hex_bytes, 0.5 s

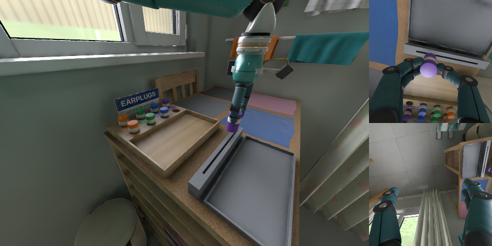R 418 -187 -60, 0 100 0, -70 0 72, 126, tips 0 -75 146, 12 74 147, -12 74 147. L 141 158 301, 0 100 0, -50 0 -87, 26, tips 0 21 145, 12 -22 146, -12 -23 147. Base. Head 46 31. Camera 277, 0 52 85, 100 0 0

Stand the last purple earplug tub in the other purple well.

8008008008008008000008008008008008008008008008003C668D81A7FB7F1859E97800800800800800800800800800800800800800800
